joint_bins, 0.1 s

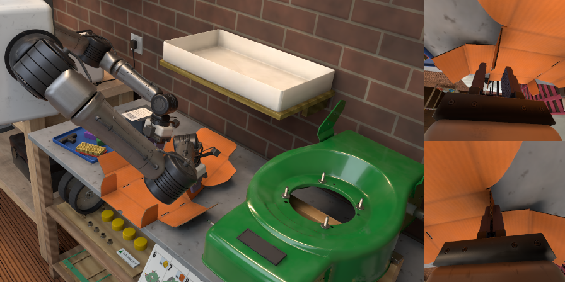R joints 40 27 -74 85 36 -71 47, 506 -135 54, 23 0 -97, 20 -98 5, 2. L joints 61 21 -97 81 82 -73 72, 453 67 100, -28 -7 -96, 21 -98 1, 32. Torso joints 512. Base. Camera -203 -1199 960, 51 71 -49, 83 -55 8

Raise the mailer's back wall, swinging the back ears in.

120 133 128 138 106 136 141 0 124 126 127 124 126 131 126 60 128 128 128 128
